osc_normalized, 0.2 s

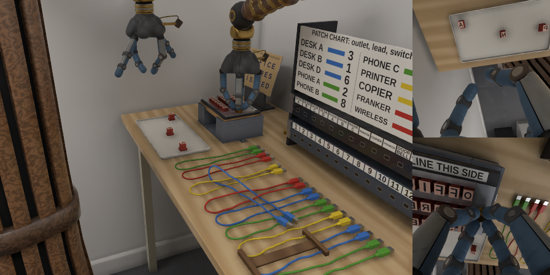R 627 5 121, -4 -3 -100, -78 -62 5, 12, tips 0 -16 180, 16 0 180, 0 16 179, -17 0 181. L 452 263 225, 0 0 -100, 28 -96 0, 22, tips 0 21 179, 146 0 158, 0 -21 179, -146 0 157. Camera -273 -792 550, 62 66 -42, 73 -69 0

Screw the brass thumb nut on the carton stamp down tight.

[-0.002, 0.001, -0.002, 0.001, -0.004, 0.006, 0.92, 0.000, 0.002, -0.008, -0.007, 0.001, -0.012, 0.000, -0.006, -0.010, 0.011, 0.001, -0.011, 0.000, 0.002, 0.000, 0.000, 0.000, 0.000, 0.77, 0.000, 0.000, 0.000, 0.000, 0.000, 0.000, 0.000, 0.000, 0.000, 0.000, 0.000, 0.000]
